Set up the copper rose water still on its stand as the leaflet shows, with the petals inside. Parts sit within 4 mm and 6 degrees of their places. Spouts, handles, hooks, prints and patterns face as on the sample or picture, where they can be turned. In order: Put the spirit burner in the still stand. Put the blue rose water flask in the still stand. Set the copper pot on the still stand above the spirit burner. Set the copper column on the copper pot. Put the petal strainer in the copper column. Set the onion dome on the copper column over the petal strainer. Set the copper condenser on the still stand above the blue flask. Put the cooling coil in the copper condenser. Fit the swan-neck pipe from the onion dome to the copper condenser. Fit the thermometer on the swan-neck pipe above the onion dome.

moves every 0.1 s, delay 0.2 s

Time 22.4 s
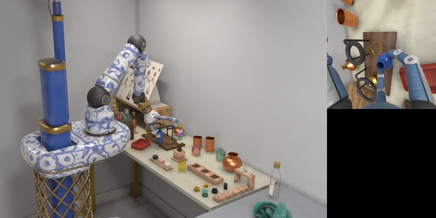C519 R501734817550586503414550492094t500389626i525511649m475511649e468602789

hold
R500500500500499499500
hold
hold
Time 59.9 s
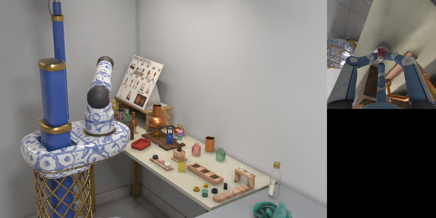C519 R409738892501600500582499558018t500483646i514508647m485508647e423635822

Rt500504501i495497500m505497500
Rt500500501i499499500m505497500
Rt500507496i490494494m510494494
Rt500515491i481488486m519489486
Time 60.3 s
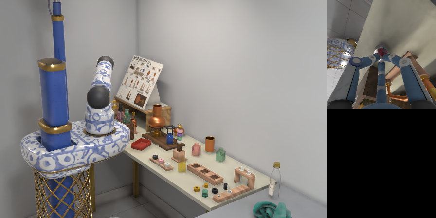C519 R409738892501600500582499558009t500487647i510506648m489506648e423635822

Rt500516491i480489486m519489486
Rt500514492i482490487m517490488
hold
R500498500i482489488
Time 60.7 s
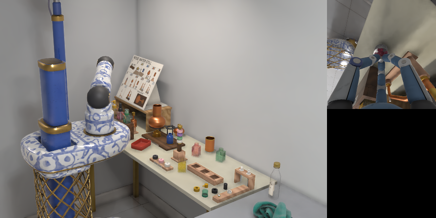C519 R409738892501600500582499558006t500488646i509505646m491505646e423635822

R500492500i483489488
R501484500
R505475500
R509468501
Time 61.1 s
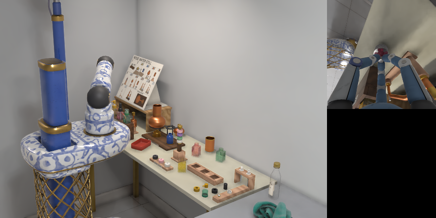C519 R409736892501600500582499558006t500488646i509505646m491505646e423633822

R515461501499499500500t500515492i482489488m519490487
R519455501t500517490i480487485m521488484
R522452502t500519489i477486483m523487482
R523452501t500520488i476485482m524486482
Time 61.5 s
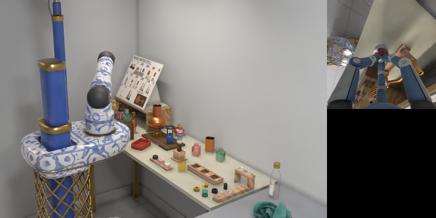C519 R415719893501600499581499558006t500488646i509505646m491505646e426625819

R524452501
R524452501
R526453500
R528455498
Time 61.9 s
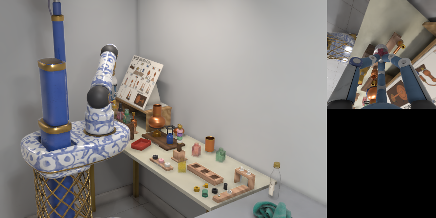C519 R425698893501600499581500558006t500488646i509505646m491505646e431616815

R532457495
R535460492
R539466489
R542472486
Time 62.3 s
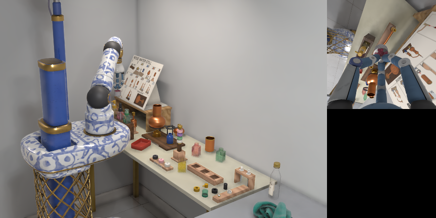C519 R438680892501600499581500558006t500488646i509505646m491505646e436611811

R545480482
R547488479
R547495475
R545500473
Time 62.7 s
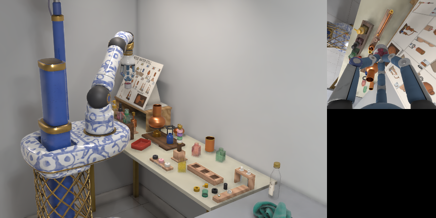C519 R457671885501600499581500558006t500488646i509505646m491505646e444605804

R542504470
R538507470
R532508472e516489480
R526508474
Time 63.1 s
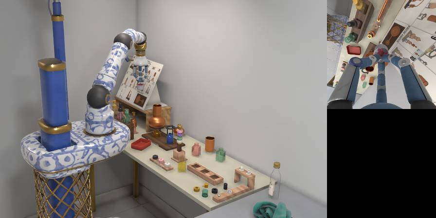C519 R475673872500600499581500558006t500488646i509505646m491505646e452598795

R523509475
R522510474i477485482
R521510473
R520511473
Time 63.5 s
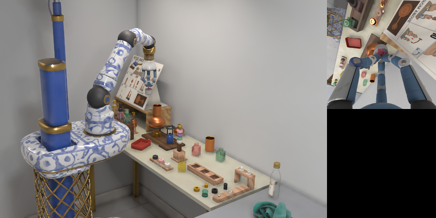C519 R485677861500600499581500558006t500488646i509505646m491505646e457594788

R518511474
R516511476
R511508482
R507505489
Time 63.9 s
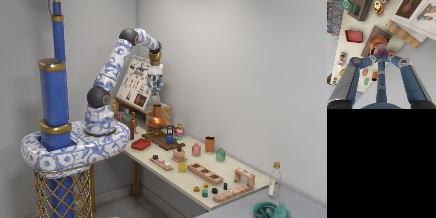C519 R492681852500600499581501558006t500488646i509505646m491505646e459591782

R503502495
hold
hold
hold
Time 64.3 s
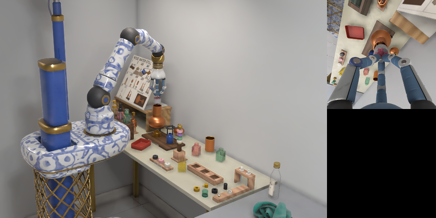C519 R495683847500600499581501558006t500488646i509505646m491505646e459591780

R499503500500500501500
R499507500500500502500t500520487i478484482m523486482
R500508500
R500508500
R499509500
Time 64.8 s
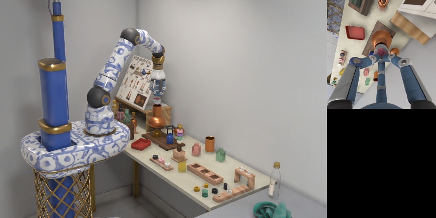C519 R494685847498600499581502558006t500488646i509505646m491505646e460592781

R499512500
R500516500
R500519500
R500518500
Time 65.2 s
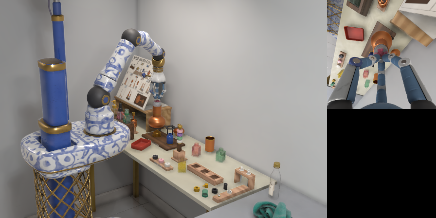C519 R494691847498600499581502558006t500488645i509505646m491505646e461593782

R500515500
R500511499
R500507500
R500503500
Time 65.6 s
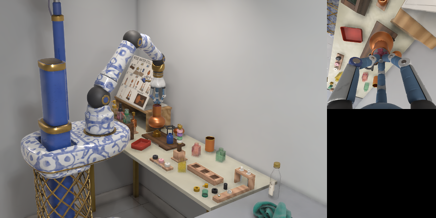C519 R494697847498600498581502558006t500488645i509505646m491505646e463595784

hold
hold
Rt500511494i488492492m512493492
R500499500t500501500i499500500m501500500
Rt500499500i501500500m499500500
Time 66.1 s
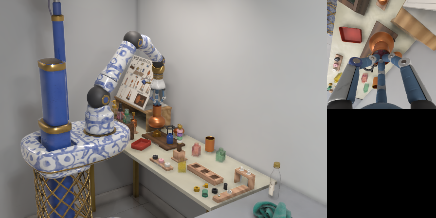C519 R494698847498600499581502558006t500487645i509505646m491505646e463595784

Rt500499500i501500500m499501500
Rt500498499i501500499m499501499
Rt500498499i502501499m498501499
Rt500492500i509505500m492505500
Ri508505501
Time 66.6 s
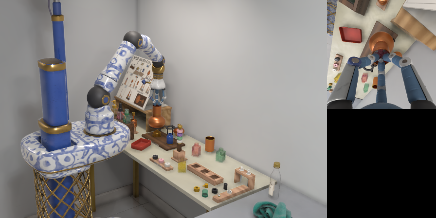C519 R494698847498600499581502558011t500484646i511506646m489506646e463595784

hold
Rt500498501i503502501m496502501
Rt500493500i507504500m493504500
R500497500t500492500i509505500m492505500
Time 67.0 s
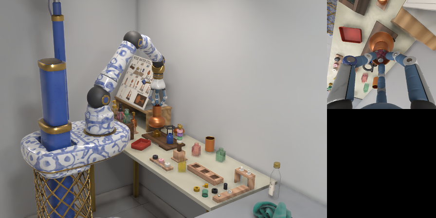C519 R494698847498600499581502558029t500477646i519511647m481511646e463595784

R500491500i509506500m491505500
R502485498i505503500m495503500
R511483490i501501500m498501500
R522485481500500499500
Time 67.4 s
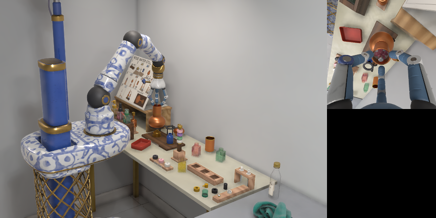C519 R494695847498600499581502558046t500469646i527516647m473516646e462594783

R534491475501500499500
R542498474501500498500
R546504487501500497500m501500500
R542509504501500497500
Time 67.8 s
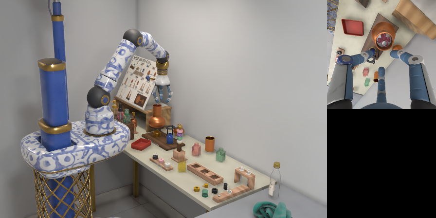C519 R505690839500600500581501558047t500469646i527516647m472516646e466592777

R531521516502501497500
R520531522
R513537524501500497500
R510540523
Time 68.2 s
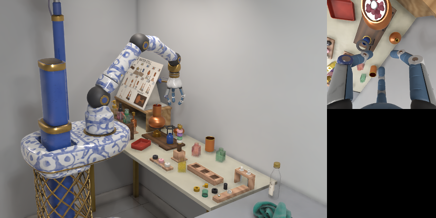C519 R521697841503600502582497557047t500469646i527516647m473516646e474602783

R508541521502500498500
R507541521502500498500
R506539520
R504535518
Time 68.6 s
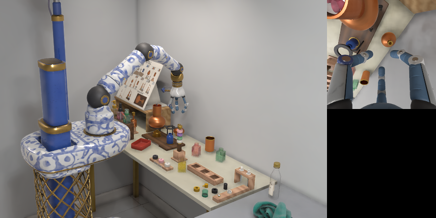C519 R526716851506600503581494558047t500469646i527516647m473516646e478616792

R503526513501500499500
R501516508
R500506503501500499500
hold
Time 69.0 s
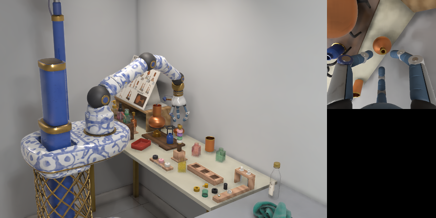C519 R527727857507600503581493558047t500469646i527516647m473516646e480626797

hold
R500500500
hold
R500503500t500504500i496497500m503497500
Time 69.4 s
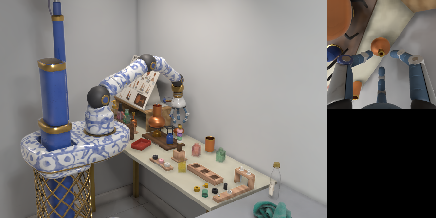C519 R527727857507600503581492558047t500469646i527516647m473516646e480626797

R500508500
R500512501t500504500i496497500m504498500
R500515501t500504500i496498500m504498500
R500514501t500504500i496498500m504498500
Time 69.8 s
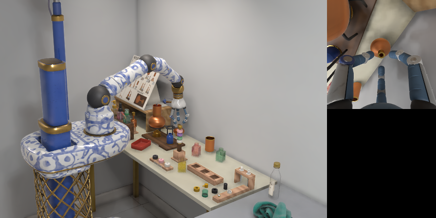C519 R527731857507600503581492558039t500473646i524513647m476514646e480628798

R500511500t500504500i496498500m504498500
R500507500t500504500i496498500m504498500
Rt500504500i496498500m504498500
Rt500504500i496498500m504498500
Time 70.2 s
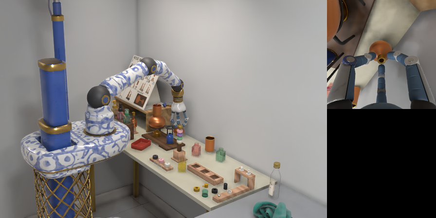C519 R527736858507600503581492558027t500479646i519511647m481511646e481632799

Rt500504500i496497500m504498500
Rt500504500i496497500m504498500
Rt500504500i495497500m504497500
Rt500499500i497499500m504497500
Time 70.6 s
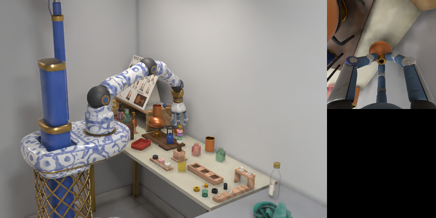C519 R527736858507600503581492558018t500483646i515508647m485509646e481632799

Rt500503498i494497496m505497497
Rt500512494i484491490m515492491
Rt500520489i476486483m523487483
Rt500521489i475486483m524487483
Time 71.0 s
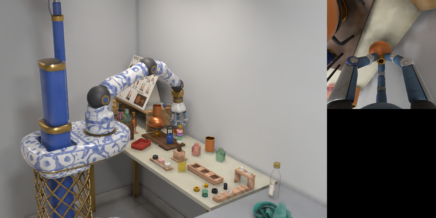C519 R527736858507600503581492558015t500484646i513507646m487507646e481632799

hold
Rt500519489
R500495500i476485482
R500488500
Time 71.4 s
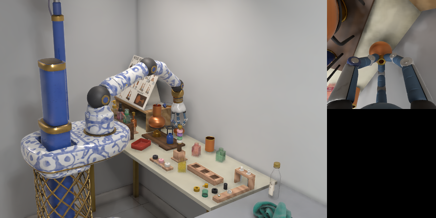C519 R527736858507600503581492558013t500485645i512507646m487507646e481632799

R499480499
R498473499
R495465498
R493456498
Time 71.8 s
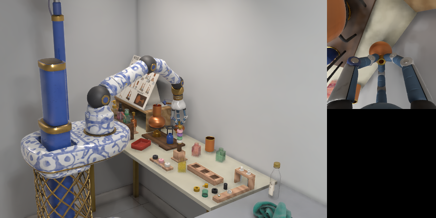C519 R527727858507600504581492558013t500485645i512507646m488507646e480627797

R491451497
R491449497500500500500e490469486
R490449496e490471486
R490448495
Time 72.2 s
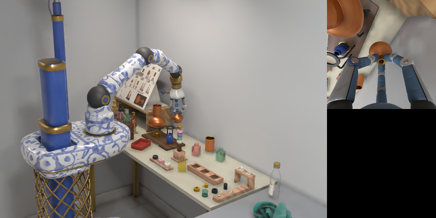C519 R524709857508600504581491558013t500485645i512507646m488507646e475614793

R487448496i477484482m524487483
R485450495
R481452494
R477454492
